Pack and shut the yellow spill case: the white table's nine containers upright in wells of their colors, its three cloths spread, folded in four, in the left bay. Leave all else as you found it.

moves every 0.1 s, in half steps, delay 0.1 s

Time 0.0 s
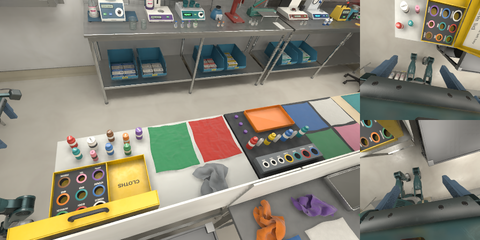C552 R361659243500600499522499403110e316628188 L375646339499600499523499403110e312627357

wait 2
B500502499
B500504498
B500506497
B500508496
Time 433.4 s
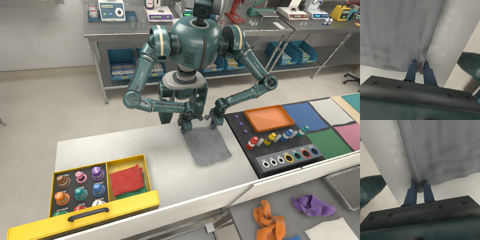C552 R537742417500600500526500403021e463673412 L586742430501600499474501596023e652664457

R496500515 L496500515
R497500513 L497500513500500500500
L498500509
R500500503
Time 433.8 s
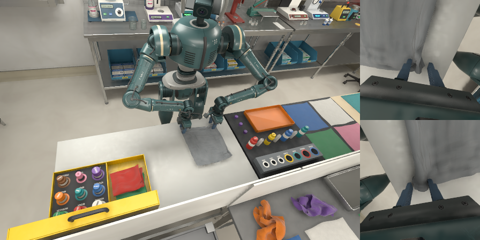C552 R536742421500600500526500403040e463674412 L585742433500600500474500596041e652665458

hold
hold
R500484500500500500530 L500484500500500500529
R500464497 L501464496
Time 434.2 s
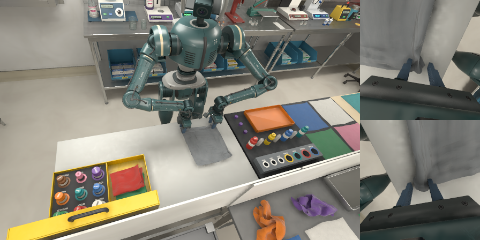C552 R536742421500600500526500403040e463674412 L585742433500600500474501596041e652665458

R506448481 L506450481
R511444462 L510444467502502501500
R518450445 L516450448
R522462434 L519460435
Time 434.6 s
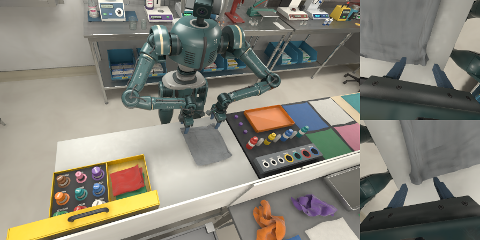C552 R538730415500600500526500403070e463670410 L587730428500600500474500597070e654660457

R521466429 L518466429
R521466429 L518466429
R521466429 L520466430
R523466430 L521466429
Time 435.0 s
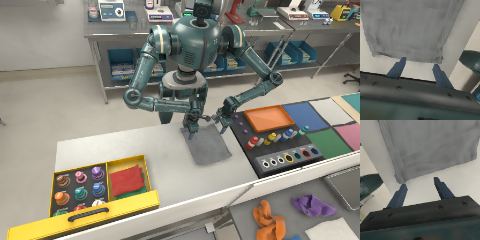C552 R542723400500600500526500403070e467664405 L591723413499600500474500597070e653655454

R523466430 L520466430e485474474
R521468432 L520468433501500498500
R517474446 L514474446
R511484465 L508484465
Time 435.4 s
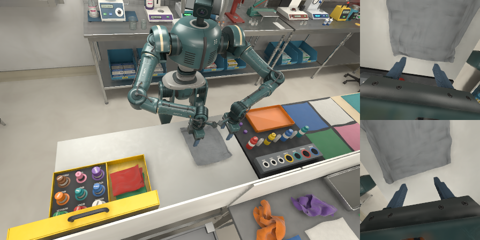C552 R547716385500600500526500403070e473660402 L595716398500600501474499597070e650650449

R503492484 L504492485
R501498496
R500500500 L500500500
hold
R500500503500502500492 L500502500500500500492
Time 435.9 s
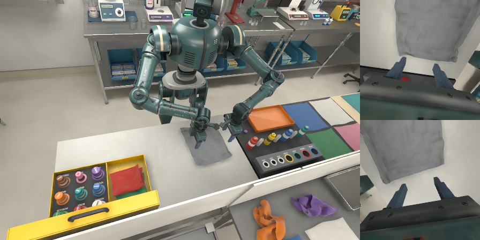C552 R548714382500600500526500403070e475658401 L596714395500600500474500597070e649648447

R502502510500508500500e500498500 L500504497500508500500
R504504519500516500500 L501506493500516500495
R507506529500526500496 L502510488500526500500
R510510537500532500500 L502514486500532500500
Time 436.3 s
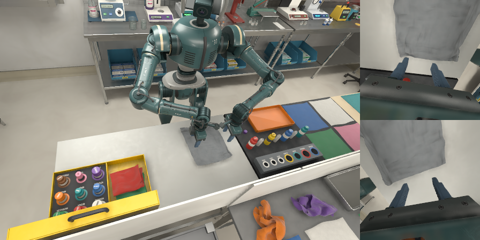C552 R548714384500600500520500402062e475658401 L596715394500600500480500598058e648648447

R511510543500536500500 L500516484500536500500
R511510543500536500500 L500516484500536500500
R511510543500536500500 L502514486500536500500
R511508543500536500500 L500514484499536502500
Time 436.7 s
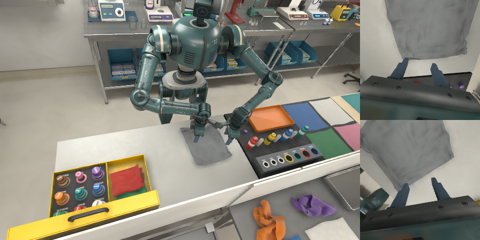C552 R551716393500600500494500400058e476662402 L597718391500600500506500600058e646650445

R511508543500536500500 L500516484500536503500
R510510540500536500500 L500516484502536501500
R510510540500536500500e510516506 L503514484500536500500
R510510537500536500500e510514506 L500514484500536500500
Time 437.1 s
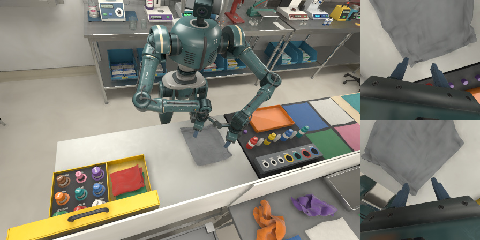C552 R553718402500600500468500405058e478667404 L597721388500600500532500595058e644651444

R513510534500536500500 L500514484500536500500
R514510533500536500500 L500514484500538500500
R518512534500536500500 L502514486500538500500
R524516536500536500500 L502516486500536500500e488500492
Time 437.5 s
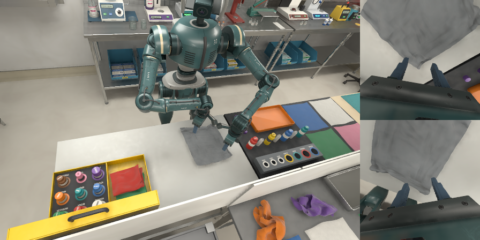C552 R555721410500600500443500418058e481671406 L597724384500600500557500582058e641652442

R533520538500536500500 L502516486500536500500e488500492
R542524541500538500500 L501514483499536502500e488502492
R547526537500538500500 L502512486499536502500
R551528533500536500500 L501510490500536500500
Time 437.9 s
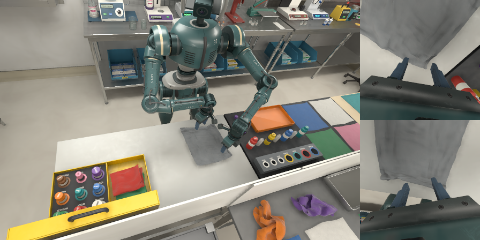C552 R562725418500600500423500436058e488677410 L597728381500600500577500563058e638652440

R548526527500536500500 L499510492500536500500
R542526525500534500500 L499514492500534500500
R536536520501526498500 L502532488500526500500
R528550516501518498500 L502550486500516500500
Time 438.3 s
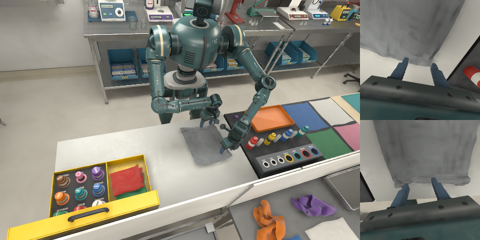C552 R573731424499600500409499459058e499682415 L597730379500600500591500540058e636653439

R516548509 L499552489
R506538502498502499500 L500542494500502500500
R500522500 L501522498
hold
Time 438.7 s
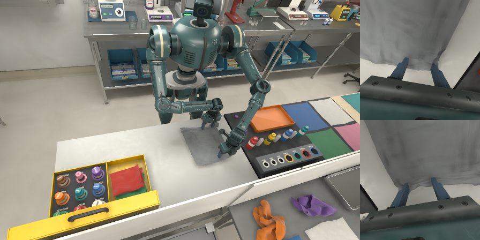C552 R577740427500600500406500467058e502686420 L598740377500600500594500533058e631659438

L500500500
hold
R500500500
R500502500 L500502500
R500506500 L500506500
R500508500 L498508499
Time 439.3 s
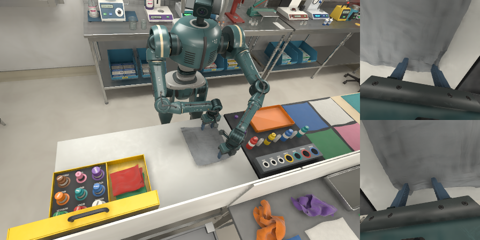C552 R576742427500600500406500467058e502687420 L598741377500600500594500533058e631659438

R500508500 L498508499
R500506500 L500510500
R500508500
hold
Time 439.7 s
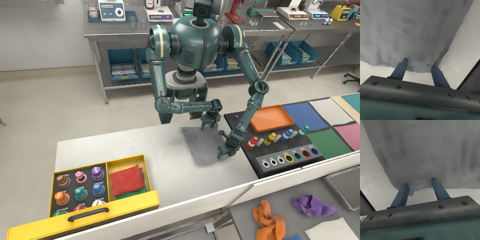C552 R576742427500600500406500467058e502687420 L598742376500600499594500533058e630660438

hold
R499508504 L503510500
R496506507 L504508495
R495506509 L505508494
R495508509 L506508492
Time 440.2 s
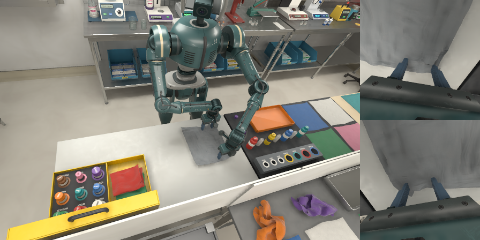C552 R576742427500600500406500467058e502687420 L598742376500600499594501533058e630660438

R495508509 L506508492
R495508509 L506508492
R494508510 L506508492
R495508512 L508508491
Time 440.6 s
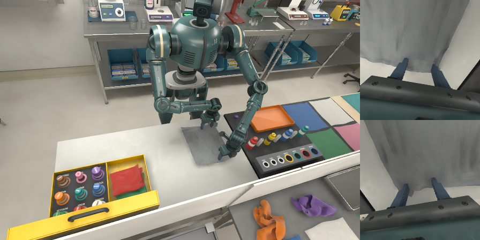C552 R576742429501600499406500467058e501687421 L598742374500600499594501533058e628660438

R494508513 L508508491
R494510513 L509508489
hold
hold
